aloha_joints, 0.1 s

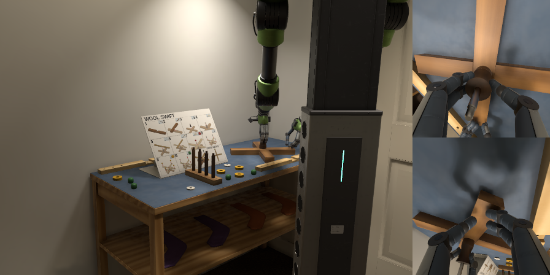R joints -10 25 49 54 -38 135, 645 -7 854, -1 42 -91, -87 -45 -20, 15, tips 0 -17 145, 12 16 147, -12 15 147. L joints -8 23 63 -6 -56 -167, 634 146 878, -15 -1 -99, 99 4 -15, 23, tips 0 20 144, 12 -20 146, -12 -20 146. Torso joints 757. Base. Camera -1453 491 1351, 98 -1 -21, -1 -100 0
[-0.144, 0.407, 1.100, -0.111, -0.972, -2.916, 0.18, 0.000, 0.020, 0.144, 0.012, -0.020, 0.146, -0.012, -0.020, 0.146, -0.174, 0.439, 0.847, 0.946, -0.671, 2.363, 0.12, 0.000, -0.017, 0.145, 0.012, 0.016, 0.147, -0.012, 0.015, 0.147, 0.757, 0.000, 0.000, 0.000]

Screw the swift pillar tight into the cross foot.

[-0.144, 0.411, 1.095, -0.116, -0.974, -2.905, 0.07, 0.000, 0.014, 0.143, 0.012, -0.014, 0.145, -0.012, -0.015, 0.145, -0.174, 0.440, 0.833, 0.958, -0.667, 2.349, 0.17, 0.000, -0.017, 0.146, 0.012, 0.026, 0.149, -0.012, 0.016, 0.147, 0.757, 0.000, 0.000, 0.000]
